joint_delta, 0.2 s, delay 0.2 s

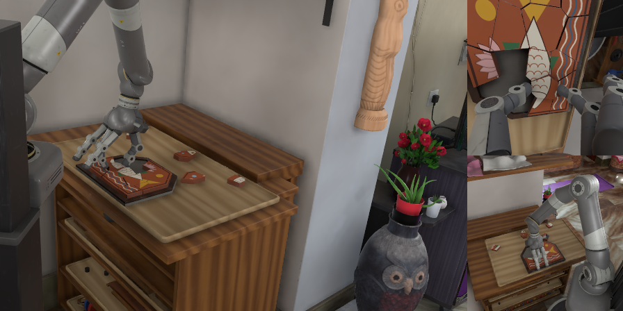R joints 52 32 29 120 -28 51 -160, 433 -161 49, -14 16 -98, -68 70 21, 48, tips 0 -38 176, 30 112 167, 0 34 178, -30 111 167. Torso joints 710. Base. Camera -999 -486 706, 92 -2 -38, 3 -99 10

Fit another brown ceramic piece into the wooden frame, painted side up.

R501498501501501501499501t500498500i500500500m500500500r500500500 B500500500
